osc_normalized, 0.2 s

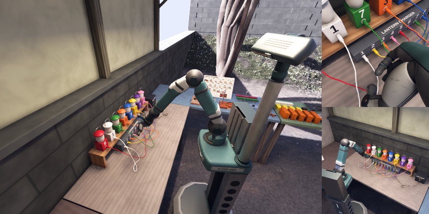R 591 -74 997, 41 51 -75, 29 -86 -43, 11, tips 17 29 106, 17 65 107, 7 44 74. Base. Camera 374 785 1752, 4 -86 -51, -100 -6 2

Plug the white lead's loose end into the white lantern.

done
